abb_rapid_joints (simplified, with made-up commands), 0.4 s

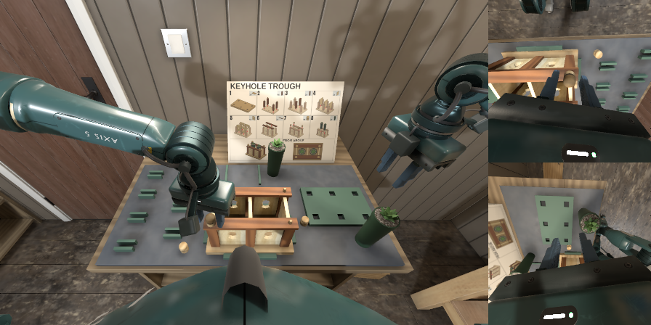R joints 97 71 -91 114 -86 94 -62, 399 -325 230, 0 0 -100, -97 -26 0, 37. L joints 103 29 -111 125 -88 72 78, 331 76 159, 1 -1 -100, 26 97 -1, 39. Torso joints 446. Base. Head 0 45. Camera 111 0 556, 71 0 -71, 0 -100 0
T_ROB_R: MoveAbsJ [97.1,71.3,-91.1,114.4,-85.5,94.1,-61.6], v10, fine, tool0;
T_ROB_R: g_MoveTo 36.8;
T_ROB_L: MoveAbsJ [103.5,29.2,-110.6,124.5,-88.4,71.6,78.1], v10, fine, tool0;
T_ROB_L: g_MoveTo 39.1;
Set_torso [445.5];
Set_base [0.0,0.0,0.0];
Set_head [0.1,45.0];

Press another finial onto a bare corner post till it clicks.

T_ROB_R: MoveAbsJ [97.1,71.2,-91.1,114.4,-85.5,94.1,-61.6], v10, fine, tool0;
T_ROB_L: MoveAbsJ [109.3,35.0,-106.7,127.4,-80.6,76.0,93.7], v150, fine, tool0;
Set_base [-0.2,0.2,0.0];
